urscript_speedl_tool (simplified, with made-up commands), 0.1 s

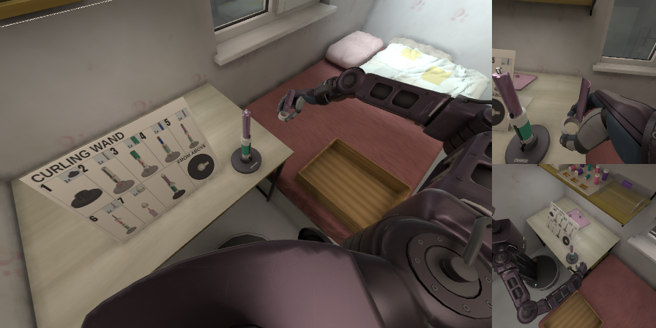R 128 398 421, -52 81 -27, -46 1 89, 28, tips 13 18 104, 20 58 105, 5 60 105, -9 35 47, -18 35 43. Base. Camera 1360, 0 87 50, 100 0 0

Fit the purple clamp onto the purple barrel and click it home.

speedl(in_tool([0.209, 0.002, -0.044, -0.10, -0.04, 0.11]), a=5)
rq_move(213)
set_thumb([0.000, 0.000, 0.000])
set_index([0.000, 0.000, 0.000])
set_middle([0.000, 0.000, 0.000])
set_ring([0.000, 0.000, 0.000])
set_little([0.000, 0.000, 0.000])
set_base([0.000, 0.000, 0.00])
